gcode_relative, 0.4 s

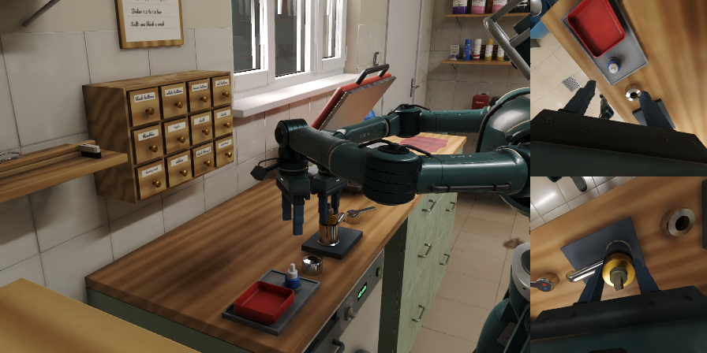R 512 6 103, 0 0 -100, 27 96 0, 47. L 531 241 175, 0 -1 -100, 62 -79 1, 74. Base. Camera 177 1167 608, 39 -87 -31, -91 -41 -2

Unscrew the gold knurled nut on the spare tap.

T1 G91 G1 X0.0 Y0.0 Z0.0 A-0.5 B-0.2 C47.5 S37.7
